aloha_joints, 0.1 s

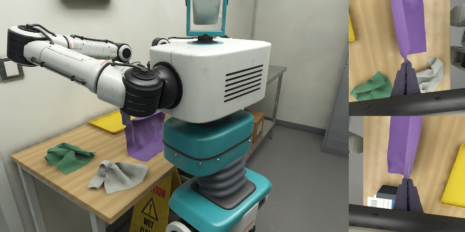R joints 94 36 -88 109 95 -94 -29, 415 -129 154, -1 0 -100, 98 21 -1, 2. L joints 110 31 -104 117 104 -80 5, 366 94 154, -1 0 -100, -98 -21 1, 2. Torso joints 398. Base. Camera -396 549 536, 68 -63 -38, -68 -73 -1
[1.924, 0.538, -1.817, 2.041, 1.824, -1.390, 0.081, 0.01, 1.646, 0.636, -1.530, 1.910, 1.661, -1.633, -0.504, 0.02, 0.398, 0.000, 0.000, 0.000]

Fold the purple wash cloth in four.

[1.886, 0.541, -1.842, 1.982, 1.782, -1.377, 0.024, 0.01, 1.628, 0.599, -1.563, 1.829, 1.626, -1.597, -0.553, 0.00, 0.397, 0.000, 0.000, 0.000]
